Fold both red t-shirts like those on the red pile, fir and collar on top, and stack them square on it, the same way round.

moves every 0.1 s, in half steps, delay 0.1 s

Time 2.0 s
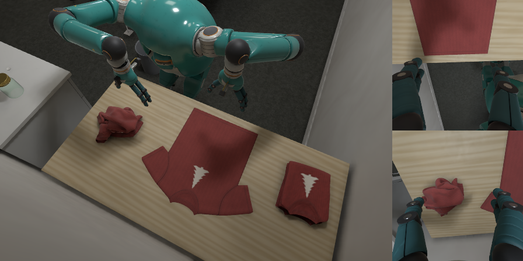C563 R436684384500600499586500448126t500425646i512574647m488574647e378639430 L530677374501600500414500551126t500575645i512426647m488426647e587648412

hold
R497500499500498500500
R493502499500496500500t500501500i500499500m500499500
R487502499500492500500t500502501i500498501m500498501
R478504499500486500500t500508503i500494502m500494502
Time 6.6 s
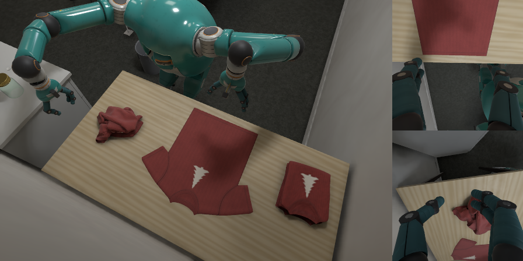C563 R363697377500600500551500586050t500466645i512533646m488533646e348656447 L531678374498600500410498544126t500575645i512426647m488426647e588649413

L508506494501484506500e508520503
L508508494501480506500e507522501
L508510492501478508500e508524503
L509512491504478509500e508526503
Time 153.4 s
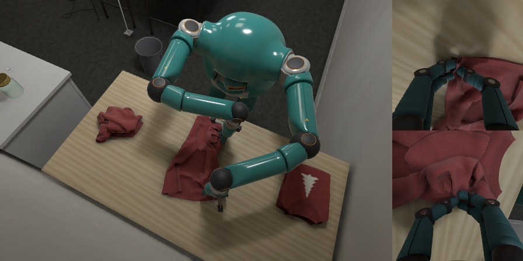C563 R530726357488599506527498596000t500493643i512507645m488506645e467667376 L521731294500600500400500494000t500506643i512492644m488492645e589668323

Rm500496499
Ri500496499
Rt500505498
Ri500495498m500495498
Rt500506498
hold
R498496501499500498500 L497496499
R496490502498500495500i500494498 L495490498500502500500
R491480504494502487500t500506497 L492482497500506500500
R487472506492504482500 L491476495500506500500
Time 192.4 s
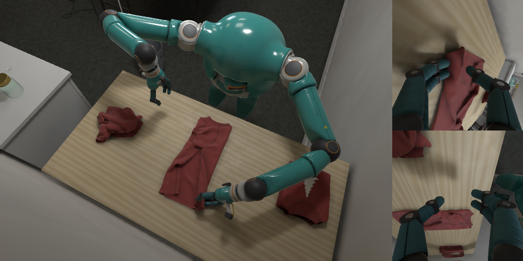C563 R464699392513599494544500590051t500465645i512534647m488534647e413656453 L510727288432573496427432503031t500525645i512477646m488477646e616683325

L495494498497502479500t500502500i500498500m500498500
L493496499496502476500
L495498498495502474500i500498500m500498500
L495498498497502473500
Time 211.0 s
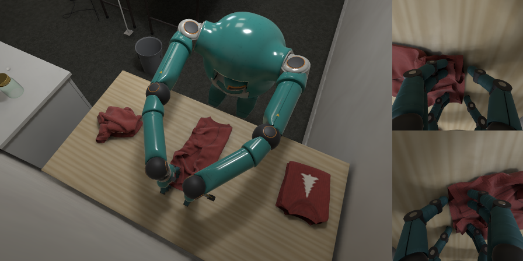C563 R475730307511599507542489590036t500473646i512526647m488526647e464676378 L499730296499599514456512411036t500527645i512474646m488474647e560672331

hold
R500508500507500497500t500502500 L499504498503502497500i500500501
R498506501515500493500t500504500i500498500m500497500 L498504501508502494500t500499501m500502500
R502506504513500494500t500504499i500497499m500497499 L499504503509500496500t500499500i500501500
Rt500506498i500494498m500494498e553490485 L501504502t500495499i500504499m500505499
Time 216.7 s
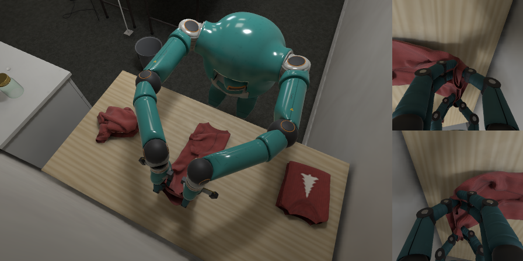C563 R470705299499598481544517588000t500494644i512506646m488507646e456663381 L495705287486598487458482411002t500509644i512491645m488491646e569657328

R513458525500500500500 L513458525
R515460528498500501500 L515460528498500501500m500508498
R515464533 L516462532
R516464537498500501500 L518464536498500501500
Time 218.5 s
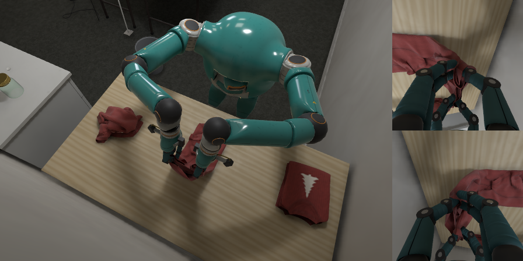C563 R479685318498598479544520588000t500494644i512506646m488507646e445654390 L505685306485598484459479411002t500510645i512491646m488491646e585646327

L501498502 B468504500
R505494506499500503500 B455505500
B451505501
B454504501
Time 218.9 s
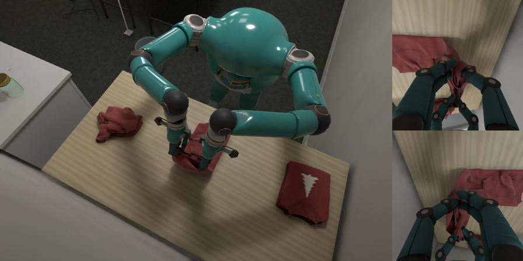C563 R486686328497598479544520588000t500494644i512506646m488507646e451654400 L511686316485598485459480411002t500510645i512491646m488491646e591646337

B464503500
B481502500
hold
R497506493
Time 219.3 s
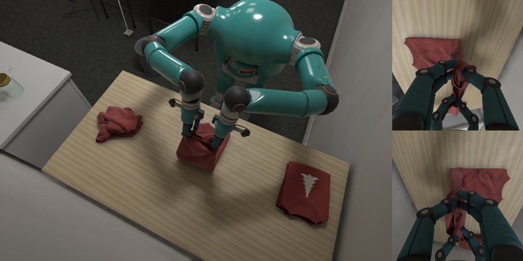C563 R495685343497597478544521587000t500494644i512506646m488507646e460654414 L520685331484597484459479411002t500510645i512491646m488491646e600646351

hold
hold
hold
hold
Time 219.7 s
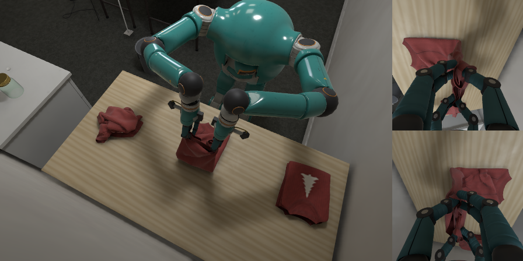C563 R494685341497598479544521588000t500494644i512506646m488507646e459654413 L519686329485598484459479411002t500510645i512491646m488491646e599646351

hold
hold
hold
hold
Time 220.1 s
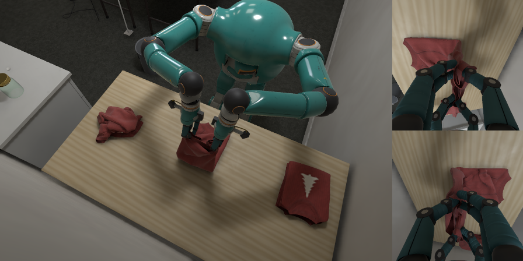C563 R494685341497598479544521588000t500494644i512506646m488507646e459654413 L519685329485598484459479411002t500510645i512491646m488491646e599646351

hold
R502502504 L502502504
R503506507498500501500 L503506507498500501500
R507512515496500502500 L507512515496500502500
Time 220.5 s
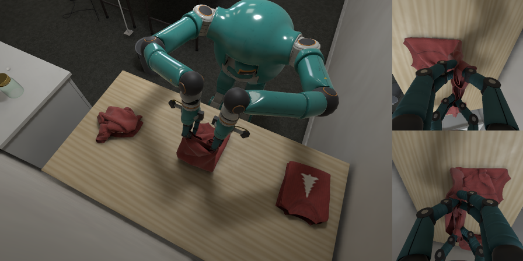C563 R494686342497598478544521588000t500494644i512506646m488507646e459654413 L519686329484598484459479411002t500510645i512491646m488491646e600646351

R510516522495500502500 L512516521495500502500
R513522529493500503500 L515522528493500503500
R515528535493502503500 L517528534491498504500
R519532538491502504500 L518534536491498504500
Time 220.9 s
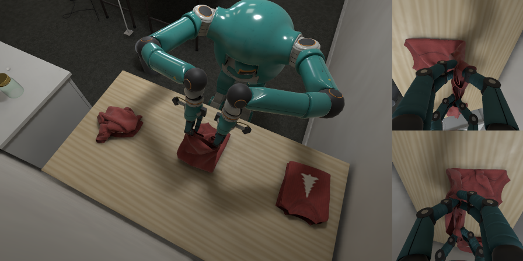C563 R497690347495596474543526586000t500494644i512506646m488507646e455657416 L522690335482596479460474412002t500510645i512491646m488491646e604647350

R517534538491502504500 L519534538491500504500
R516536537491500504500 L518536536491500504500
R515538535491500504500 L515538535491498504500
R516540532491500504500 L516540532491498504500
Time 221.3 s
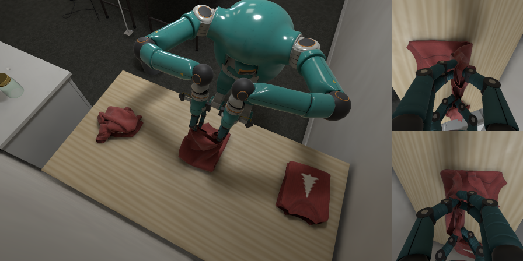C563 R500697355491594466543534584000t500494644i512506646m488507646e450661420 L525697342479594472461466414001t500510645i512492646m488491646e610649349

R516542530491502504500 L516542532491500504500
R516542530489502505500 L516542530491500504500
R514542531490500507500 L515542528489498505500
R513542529492500506500 L514544527489498505500
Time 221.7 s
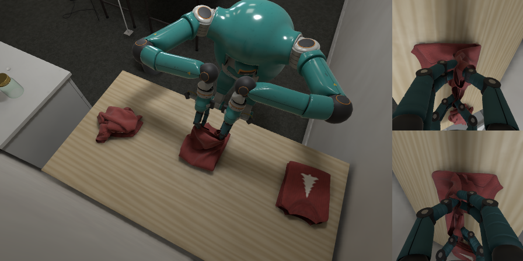C563 R504708362487590458542543580000t500494644i512506646m488507646e447666422 L529708350476590463464457418001t500510645i512492646m488492646e614653348

R513544529491500504500 L515544528490500507500e499516498
R514544527491502504500 L515544528492500506500e499512498
R513540525491502504500 L511540526491500504500e492516497
R510538522492500506500 L511536519493500503500
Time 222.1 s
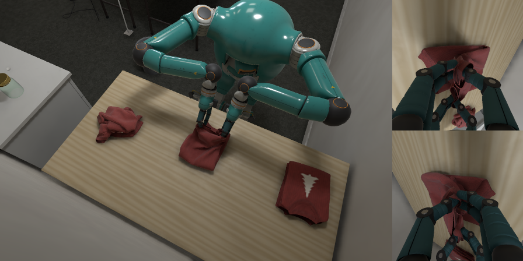C563 R507716367484587453541550576000t500494644i512506646m488507646e447670422 L532716356473586458465450420001t500510645i512492646m488492646e614656347

R507528516493500503500 L508526514495498502500
R507518510496500502500 L505518511496498502500
R502510505 L503512507496500502500
R501504502
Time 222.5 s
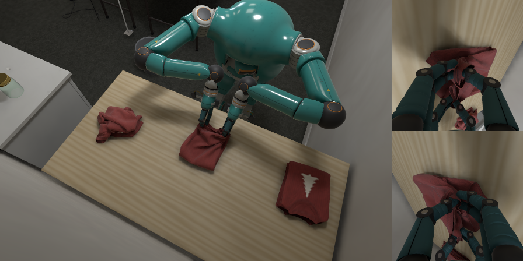C563 R508721371482584449540554574000t500494644i512506646m488507646e447675422 L533721359471584454467446422001t500510645i512492646m488492646e612660347

R501502502498500501500
hold
hold
hold
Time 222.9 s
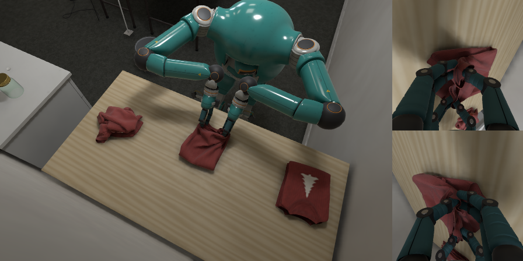C563 R508722371482584448540555574000t500494644i512506646m488507646e447675422 L533722359471584454467446423001t500510645i512492646m488492646e612660347

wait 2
R500504500 L501504502
R502508504 L502510504
R503514507 L503516507
R504518509 L504516509
R503516507 L503514507
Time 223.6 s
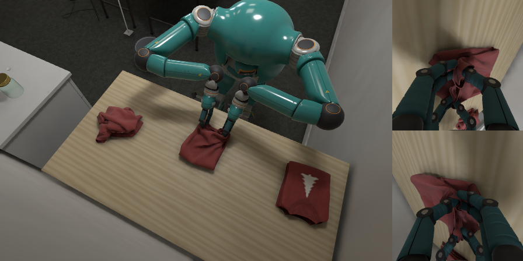C563 R509723372482584448540555574000t500494644i512506646m488507646e448676422 L534724360471584454467446423001t500510645i512492646m488492646e612662346

R502510505e502500499 L502512505t500491496
R501504502504500498500t500505498i500496498m500495498 L501506502502500499500t500493497i500504498m500506498
R500500500507500497500t500498500i500502500m500501500 L500500500505500498500m500505498
R500500500509500496500t500494501i500505501m500504501 L502498499511500495500t500496498i500502499m500503499
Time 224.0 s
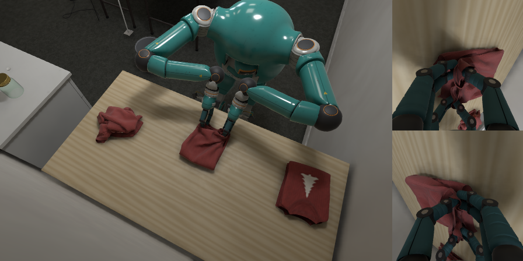C563 R509726373482585450540553575000t500493644i512506646m488507646e448677422 L534726361471584454466447422002t500510645i512492646m488492646e611663346

R500498500511500495500t500492501i500507501m500505500 L500498500513500494500t500501500i500497500m500498500
R501498502512498492500t500491501i500507501m500507500 L501498502512502492500t500505500i500494500m500494500
R501498502514498492500t500495500m500505500 L501498502512502492500i500494500m500494500
R501500502515500493500t500495500i500505500m500506500 L501498502513500494500t500508500i500493500m500492500
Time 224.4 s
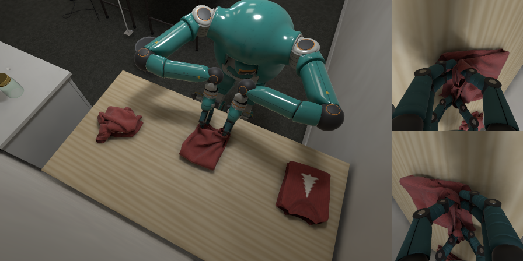C563 R509726373486589457542544579012t500485645i512513646m488513646e447676422 L534726361475589463464456418008t500513645i512488646m488488646e613662346

R501498502513500494500t500496500i500505500m500505500 L502500504513500494500t500505501i500495501
R502498504513498494500t500495500i500506500m500505500 L502500504515502493500t500506500i500494500m500494500
R502500504513498494500t500496500i500505500m500504500 L502498504515502493500t500504500i500495500m500495500e501492502
R502500505514498492500t500497500i500504500m500503500 L502498505515502493500t500504500i500496500
